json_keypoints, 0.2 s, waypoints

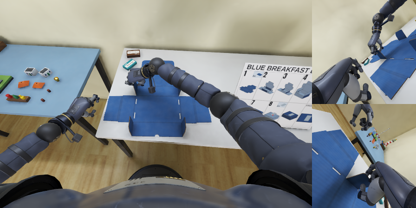R 607 104 55, 32 7 -94, 1 100 8, 9, tips 18 30 106, 18 63 108, 7 44 70, -10 40 66, -22 39 60. L 461 285 71, 53 -27 -81, -72 37 -59, 22, tips 16 -21 107, 17 -72 108, 6 -43 74, -10 -40 66, -22 -39 60. Base. Head -1 58. Camera 116 -1 636, 53 -1 -85, -2 -100 0
{"right": {"points": [568.2, 95.3, 168.6, 606.4, 89.7, 54.0, 606.7, 118.4, 56.4], "thumb": [17.9, 29.7, 106.1], "index": [18.0, 63.0, 107.7], "middle": [6.7, 44.0, 69.6], "ring": [-9.8, 40.3, 66.2], "little": [-21.6, 39.0, 60.0]}, "left": {"points": [398.2, 316.9, 167.9, 446.2, 292.7, 58.6, 476.4, 277.1, 83.4], "thumb": [16.0, -20.7, 106.7], "index": [16.6, -72.2, 107.8], "middle": [6.0, -43.3, 74.4], "ring": [-10.0, -40.1, 66.0], "little": [-21.6, -39.4, 59.7]}, "base": [0.0, 0.0, 0.000], "head": [-0.021, 1.017]}

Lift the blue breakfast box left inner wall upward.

{"right": {"points": [568.3, 92.8, 155.9, 605.3, 90.3, 41.3, 605.5, 110.2, 42.7], "thumb": [18.4, 40.9, 102.0], "index": [19.5, 52.7, 102.6], "middle": [6.7, 44.0, 69.1], "ring": [-9.8, 40.3, 63.3], "little": [-20.6, 39.0, 57.0]}, "left": {"points": [399.8, 317.0, 167.3, 447.5, 292.8, 57.8, 477.8, 277.2, 82.6], "thumb": [16.1, -20.7, 106.7], "index": [16.3, -72.3, 107.8], "middle": [6.0, -43.3, 74.5], "ring": [-10.0, -40.2, 65.8], "little": [-21.4, -39.4, 59.7]}}
